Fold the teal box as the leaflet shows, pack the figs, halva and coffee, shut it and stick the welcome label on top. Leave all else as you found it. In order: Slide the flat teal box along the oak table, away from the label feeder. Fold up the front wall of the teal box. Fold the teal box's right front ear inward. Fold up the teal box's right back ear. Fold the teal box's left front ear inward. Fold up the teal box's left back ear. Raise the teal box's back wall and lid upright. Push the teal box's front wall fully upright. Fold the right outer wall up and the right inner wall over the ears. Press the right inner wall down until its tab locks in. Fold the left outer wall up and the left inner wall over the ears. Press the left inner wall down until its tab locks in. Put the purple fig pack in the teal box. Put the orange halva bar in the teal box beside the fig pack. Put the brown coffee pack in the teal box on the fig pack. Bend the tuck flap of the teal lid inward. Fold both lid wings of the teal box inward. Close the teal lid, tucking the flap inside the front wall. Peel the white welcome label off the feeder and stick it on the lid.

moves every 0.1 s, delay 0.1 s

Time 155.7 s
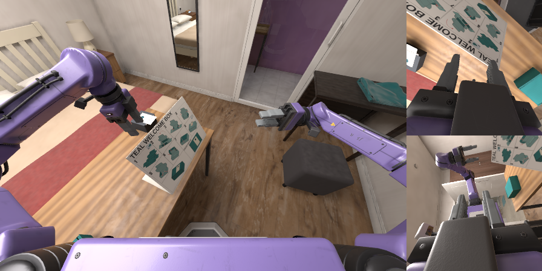C552 R550586335400500491500600500030e630574264 L442593331514599503499503400051e377566270 E500552

B500500435
B500500440
B500500444
B500500449
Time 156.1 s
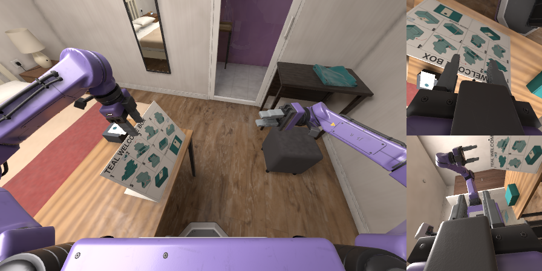C552 R550586335400500491500600500030e630574263 L442593331514599503499504400051e377566271 E500552

R499500500 B500500454
B500500459
L499500500 B500500464
R499500500 B500500470
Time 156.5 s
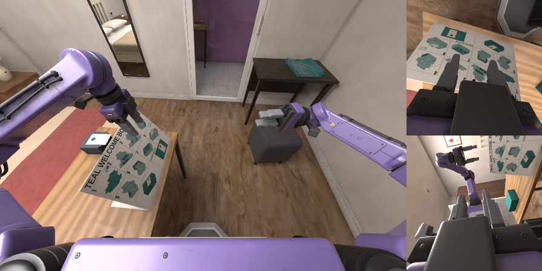C552 R550586335400500491500600500030e631574262 L442593331514599503499504400051e377566272 E500552

B500500476
R498499500 L499500499 B500500482
L498500499500499500500 B500500488
B500500494
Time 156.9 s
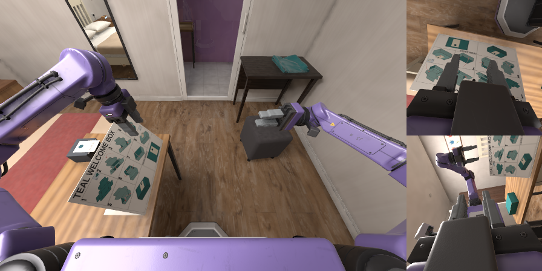C552 R550586335400500491500600500030e631574261 L442593331514599503499504400051e378566273 E500552

R499500500 B503500499
B511500501
L500500501 B521500501
B532500500
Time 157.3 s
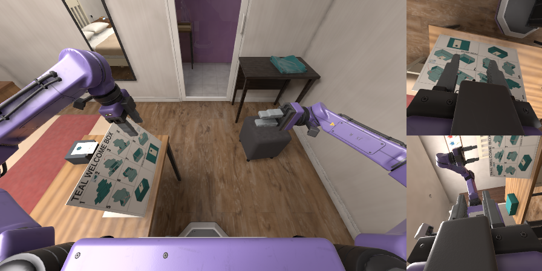C551 R550585335400500491500600501030e631574261 L442593331514599504500504400051e378566273 E500552

B542500500
B550500500
B557500500
B562500500
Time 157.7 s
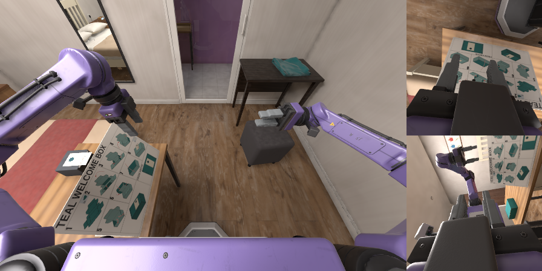C552 R550586335400500491500600500030e631574258 L442593331514599504500504400051e378566270 E500552

B566500500
B567500500
B567500500
B565500501
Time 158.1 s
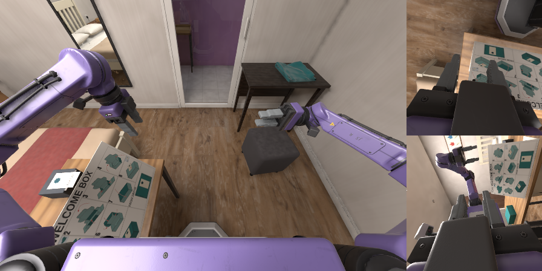C552 R550586335400500491500600500030e631574257 L442593331514599503500503400051e378566269 E500552

B562500501
B557500500
B550500500
B541500500
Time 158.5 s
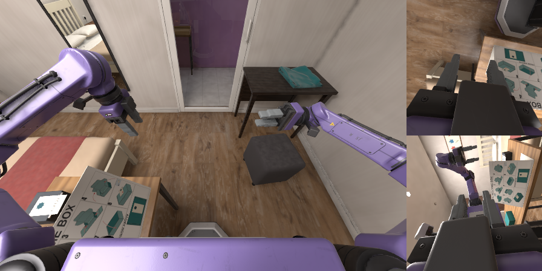C552 R550586335400500491500600500030e631574257 L442593331514599503500503400051e378566270 E500552

B532500500
B522500500
B511500500
B503500502
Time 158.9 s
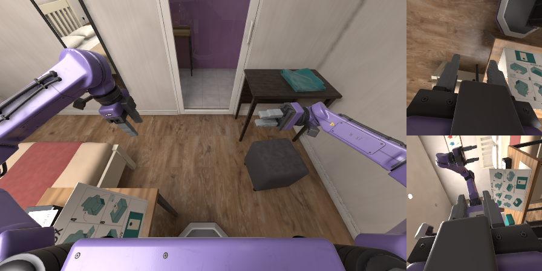C552 R550586334400500491500600500030e631574259 L442593330514599503500503400051e378566271 E500552

B500500507
B499500515
B500500524
B500500532
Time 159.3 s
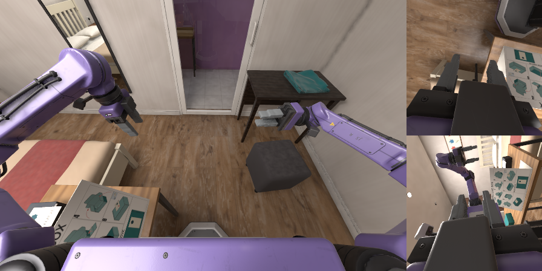C552 R550585335400500491500600500030e631574260 L442593331514599504500504400051e378566275 E500552

R498500501 B500500538
L499500499 B500500544
L499499498 B500500551
B500500557
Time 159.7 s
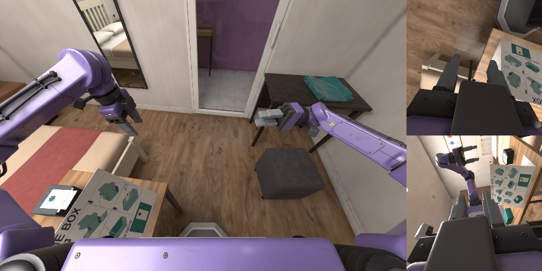C552 R550586335400500491500600500030e632574258 L442593331514599503500503400051e379566275 E500552

R499500501 B500500562
B500500567
L499500500 B500500572
L499500499 B500500576
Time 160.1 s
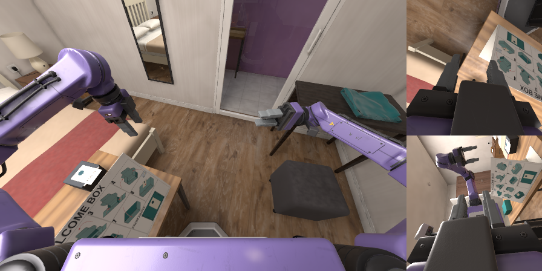C552 R550586335400500491500600500030e632574257 L441593331514599503500503400051e379566276 E500552

B500500579
R499500499 B500500581
B500500583
B500500584
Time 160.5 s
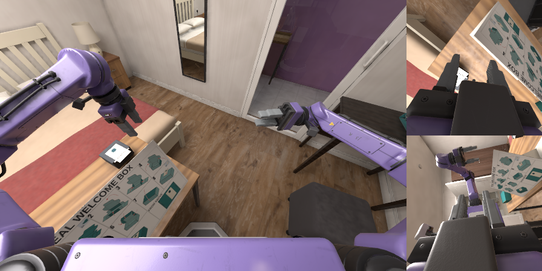C552 R550586335400500491500600500030e633574257 L441593331514599503500504400051e379566276 E500552

B500500584
B500500584
B500500583
B500500581
